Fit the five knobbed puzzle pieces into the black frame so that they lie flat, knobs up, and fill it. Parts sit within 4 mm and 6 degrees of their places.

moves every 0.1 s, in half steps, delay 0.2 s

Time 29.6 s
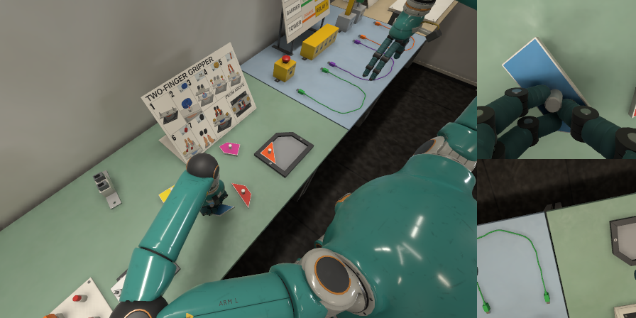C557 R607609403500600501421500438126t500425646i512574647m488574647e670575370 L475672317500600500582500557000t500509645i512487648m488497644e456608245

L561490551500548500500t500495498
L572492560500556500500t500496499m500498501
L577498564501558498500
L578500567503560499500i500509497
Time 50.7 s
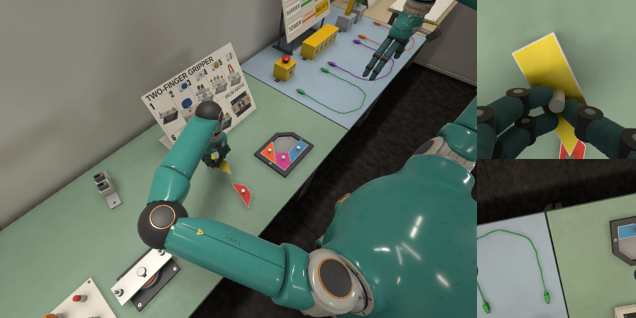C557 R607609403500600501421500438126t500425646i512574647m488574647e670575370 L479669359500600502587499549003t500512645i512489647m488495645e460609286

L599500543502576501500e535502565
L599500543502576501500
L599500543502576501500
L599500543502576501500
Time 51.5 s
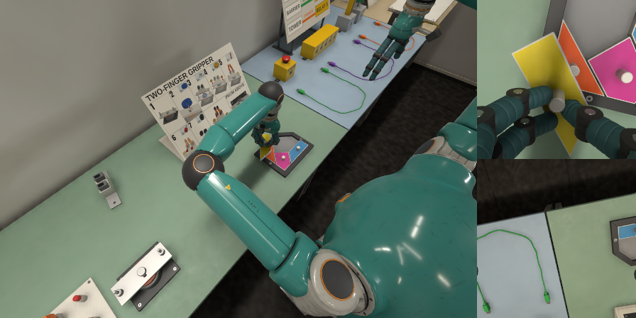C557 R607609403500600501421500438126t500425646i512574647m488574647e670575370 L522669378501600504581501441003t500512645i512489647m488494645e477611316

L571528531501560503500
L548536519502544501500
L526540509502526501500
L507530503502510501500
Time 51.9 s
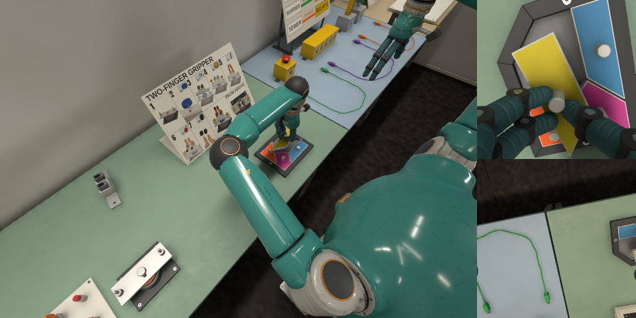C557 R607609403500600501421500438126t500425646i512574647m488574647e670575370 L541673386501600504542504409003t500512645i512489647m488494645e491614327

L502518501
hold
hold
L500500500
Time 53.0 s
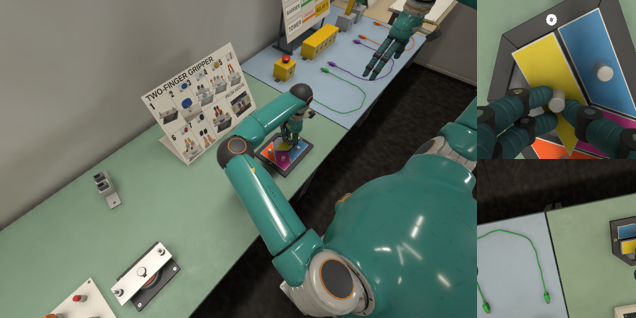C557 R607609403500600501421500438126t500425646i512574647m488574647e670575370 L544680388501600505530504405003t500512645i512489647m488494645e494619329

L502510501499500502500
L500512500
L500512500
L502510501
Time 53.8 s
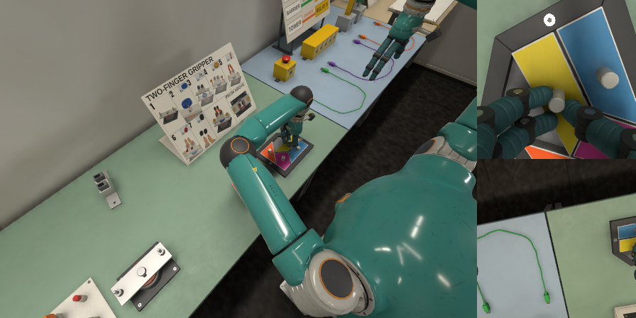C557 R607609403500600501421500438126t500425646i512574647m488574647e670575370 L545683388500600503530503405003t500512645i512489647m488494645e495620330

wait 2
Lt500498500i500503499
Lt500501500i500501500
Lt500502500i500498500m500498500
Lt500503500i500497500m500497500
Lt500504500i500496500m500495500
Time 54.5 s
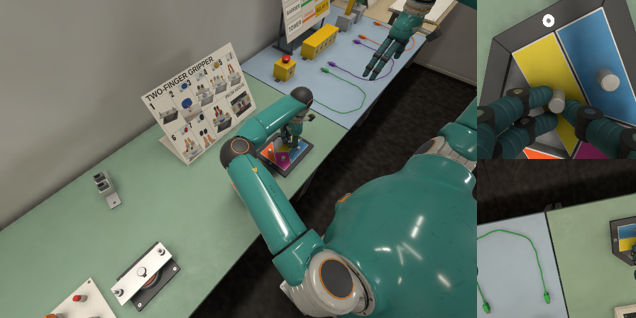C557 R607609403500600501421500438126t500425646i512574647m488574647e670575370 L545684388500600503530503405004t500512646i512489647m488494645e495621330

Lt500504500i500496500
Lt500502500m500494501
hold
L500492500t500504500i500496500m500492501
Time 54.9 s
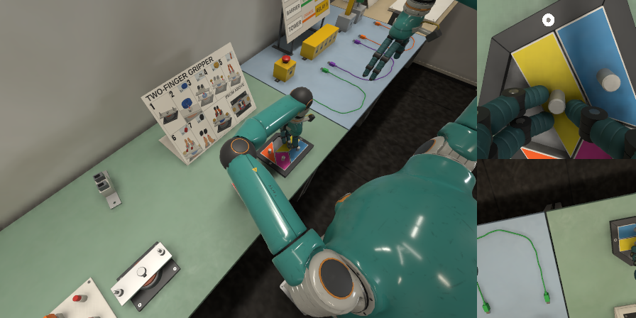C557 R607609403500600501421500438126t500425646i512574647m488574647e670575370 L545684388500600503530503405011t500516646i512485647m488490645e495621330

L499478497
L491462490
L479448478m500497501e476462481
L463450460m500498500
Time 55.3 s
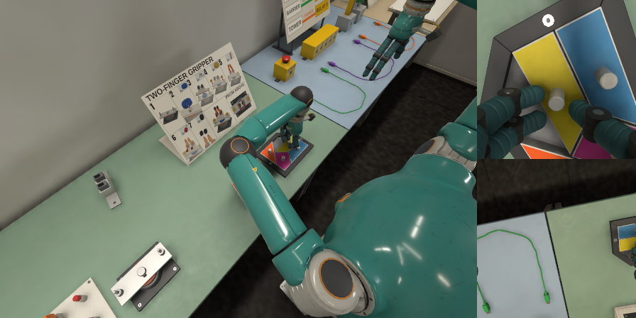C557 R607609403500600501421500438126t500425646i512574647m488574647e670575370 L545682388500600503530503405020t500520646i512481647m488483646e495620330

L445464441498500499500
L433480429
L428492425
L429496423497500501500
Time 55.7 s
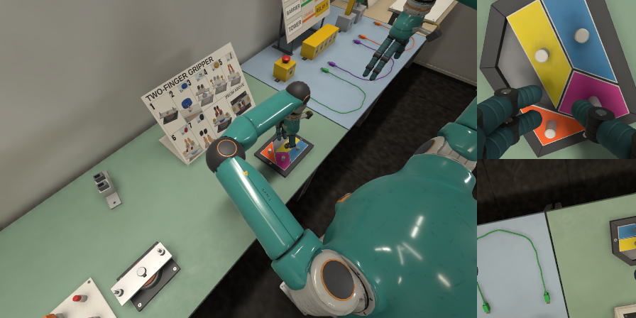C557 R607609403499600501421500438126t500425646i512574647m488574647e670575370 L537673379500600503530503405024t500521646i512480647m488480647e485613323

L429498423
L429500423496500500500
L430502421e447494416
L429502423e453492408
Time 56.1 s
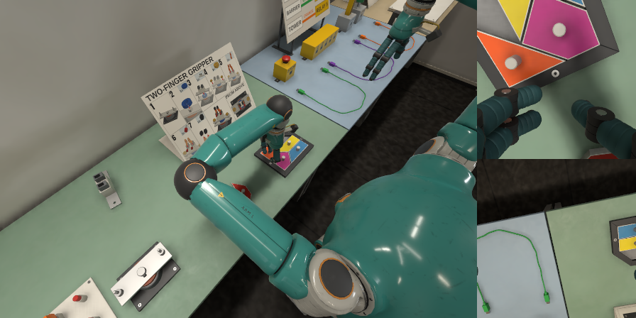C557 R607609403499600501421500438126t500425646i512574647m488574647e670575370 L522671363500600503530503405024t500521646i512480647m488480646e470612307

L431504424497500501500e458498405
L436512431e467502411
L447518442e476504424
L461520459497500501500e486506448
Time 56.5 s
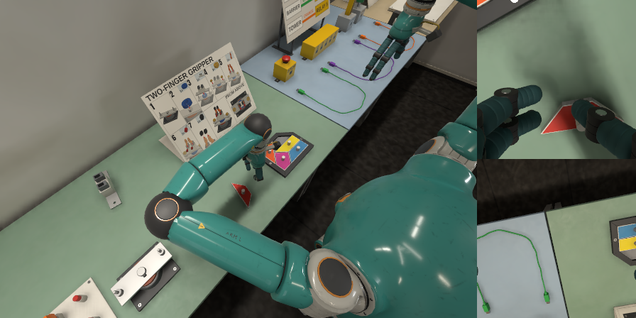C557 R607609403499600501421500438126t500425646i512574647m488574647e670575371 L506672346500600501530501405024t500521646i512480647m488480646e459612287

L477518477e492508473
L491512490e497502488
hold
L500502500
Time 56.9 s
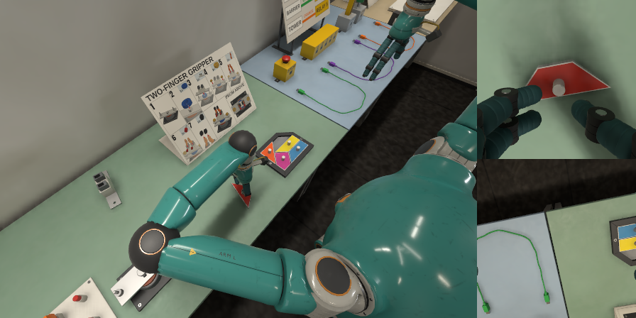C557 R607609403499600501421500438126t500425646i512574647m488574647e670575370 L498676337500600500530500405024t500521646i512480647m488480646e456613275

hold
hold
L500512500t500498499i500503499m500501500
L501526498t500494498i500505498m500504499
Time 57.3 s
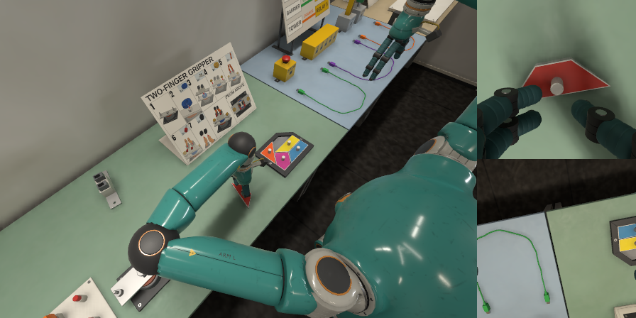C557 R607609403500600501421500438126t500425646i512574647m488574647e670575370 L497677336500600500530500405024t500521646i512480647m488480646e456613275

L501536498t500498500i500502500m500501500
L501534498t500496499i500503499m500503499
L500528500t500497501i500503501m500504501
L500518500i500504501
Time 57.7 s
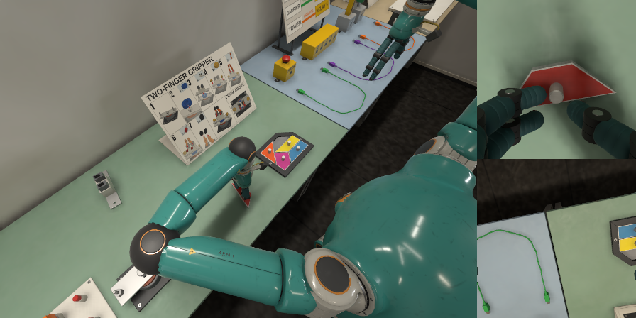C557 R607609403500600501421500438126t500425646i512574647m488574647e670575370 L497682336499600500530500405018t500518645i512483646m488482646e455615275

Lt500497501i500504501
Lt500496500i500505500m500505500
Lt500495500i500506499m500506499
Lt500497500i500504500m500506500
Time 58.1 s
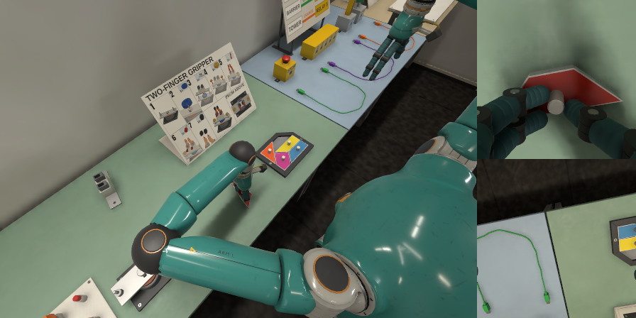C557 R607609403500600501421500438126t500425646i512574647m488574647e670575370 L497686336500600500530500405011t500514645i512487647m488486647e455617275

Lt500501500i500501499m500505500
Lm500505500
Lt500497499i500504499m500501500
Lt500493497i500506498m500502498
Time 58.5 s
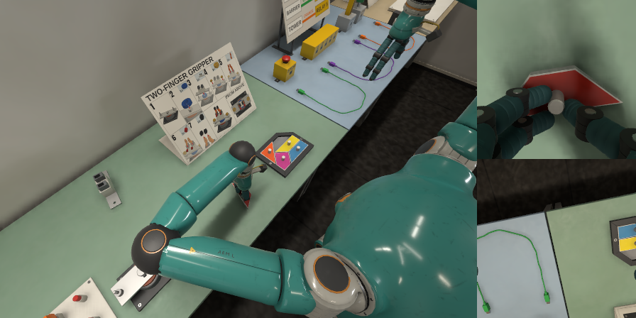C557 R607609403500600501421500438126t500425646i512574647m488574647e670575370 L497685336500600500530500405006t500513646i512488647m488492647e455617275

Lt500490496i500508497m500503497
Lt500490496i500509496m500504497
L500496500m500503499
L500490500t500492497i500510496
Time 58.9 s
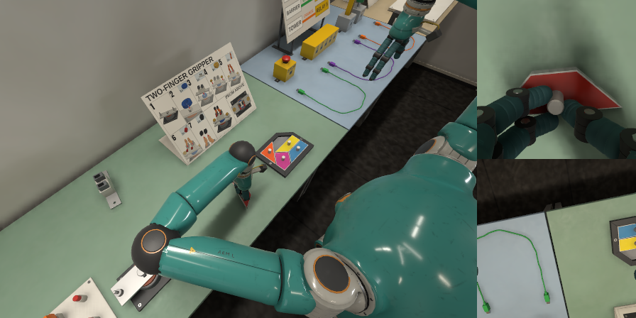C557 R607609403500600501421500438126t500425646i512574647m488574647e670575370 L497685336500600500530500405002t500511645i512488647m488495645e455617275

L500476500
L500464500t500494498i500511496
L500456500
L500454500
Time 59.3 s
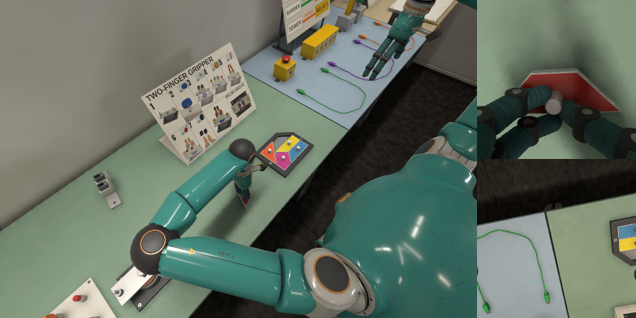C557 R607609403500600501421500438126t500425646i512574647m488574647e670575370 L497682336499600500530500405000t500510645i512488647m488497644e455616275

L500460500
L499470502
L500486500
hold
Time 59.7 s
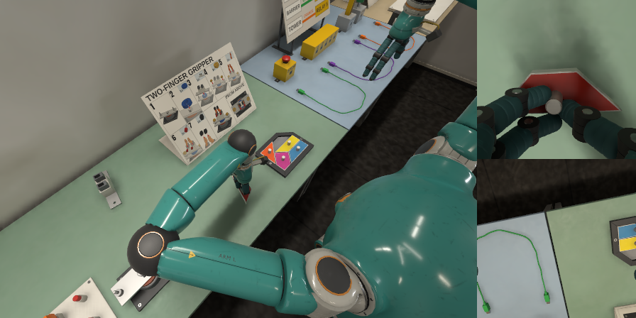C557 R607609403500600501421500438126t500425646i512574647m488574647e670575370 L497673336499600500530500405000t500510645i512488647m488498644e456612274

hold
L507494510498490499500i500510497
L516490522500476500500t500495498i500509497m500499500e508490527
L530490541500460500500t500496498i500508497e513490549
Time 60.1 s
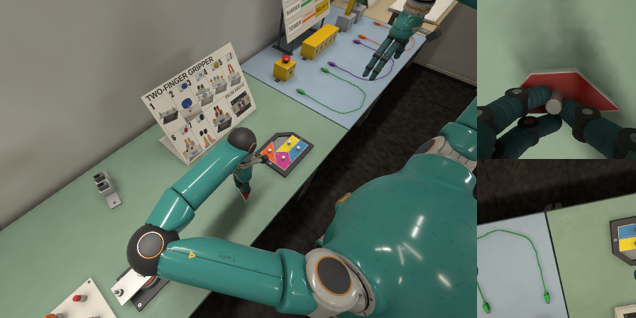C557 R607609403500600501421500438126t500425646i512574647m488574647e670575370 L497672336500600500531500405000t500510645i512488647m488498644e456611274

L541490555500444500500t500497499m500498501e522488569
L550490570502434501500m500498501
L555498574502430501500t500497499i500507497m500498501
L557500575502428501500
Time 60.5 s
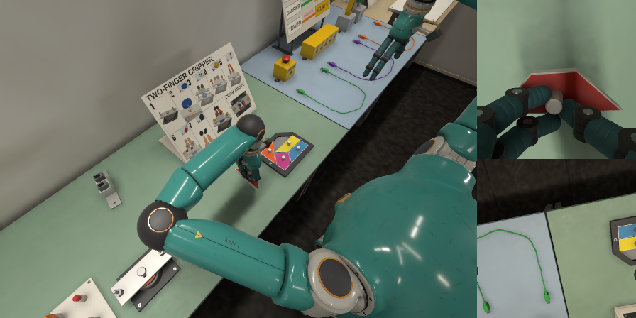C557 R607609403500600501421500438126t500425646i512574647m488574647e670575370 L505669346500600499561500421001t500511645i512488648m488496645e459609284

L557500575502428501500
L557500575502428501500t500497499i500507498
L557500575502428501500e557490571
L555500574502428501500e564490569
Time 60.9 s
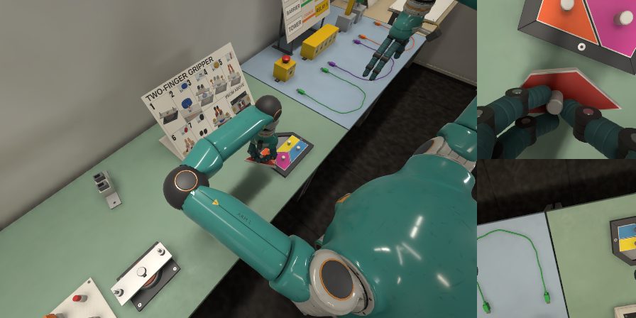C557 R607609403500600501421500438126t500425646i512574647m488574647e670575370 L517669362499600499593500463002t500511645i512488647m488495645e468609303

L555502574502428501500e569494567
L555506574502428501500
L554508572504430502500m500499500
L547520562504436502500
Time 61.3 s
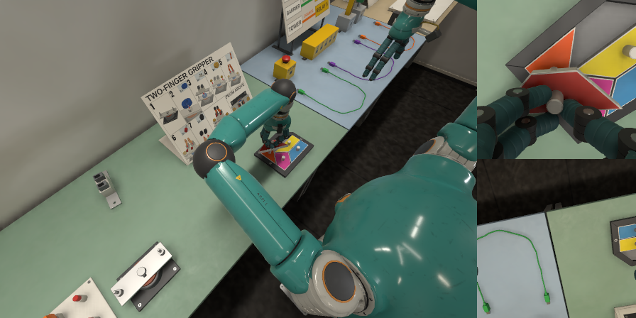C557 R607609403500600501421500438126t500425646i512574647m488574647e670575370 L529670378499600498599501516002t500511646i512488648m488495645e482607319

L537530549504446502500
L523536532502462501500
L512538516502480501500
L505530504502492501500
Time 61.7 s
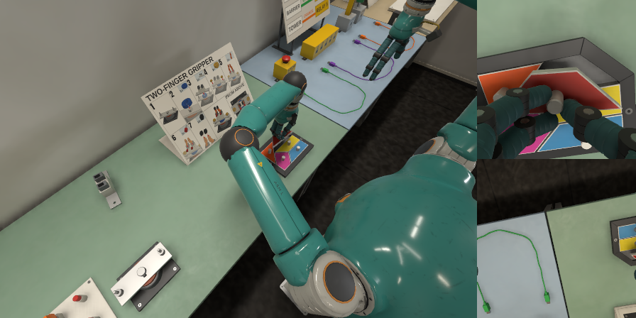C557 R607609403500600501421500438126t500425646i512574647m488574647e670575370 L538675391499600499583502556003t500511646i512488648m488494645e496610329

L500518500
hold
hold
hold
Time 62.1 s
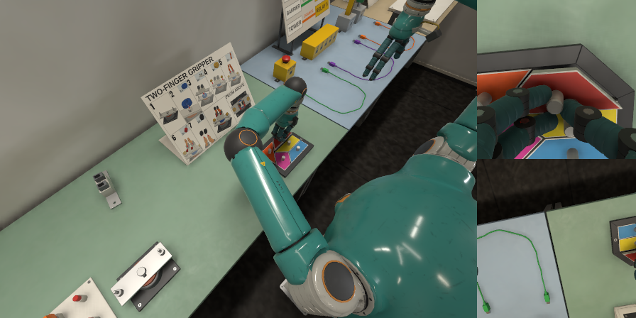C557 R607609403500600501421500438126t500425646i512574647m488574647e670575370 L539680392498600499579502562003t500511646i512488648m488494645e498613331

L500500500497500501500
L500504500495498502500
L502508501
L500512500
L497512501
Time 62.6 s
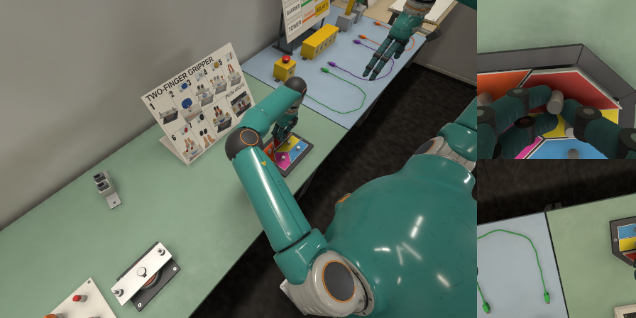C557 R607609403500600501421500438126t500425646i512574647m488574647e670575370 L539680392498600497578503562003t500511646i512488648m488494645e499614332

L500512500
L502510501
L500508500
L500506500
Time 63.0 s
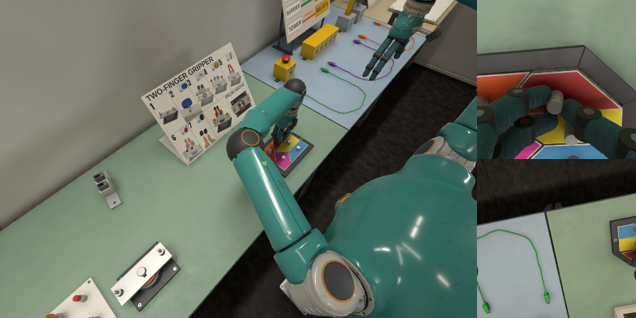C557 R607609403500600501421500438126t500425646i512574647m488574647e670575370 L539683392498600497578504562003t500511646i512488648m488494645e500615332

L500508500
hold
hold
Lt500498499i500505498
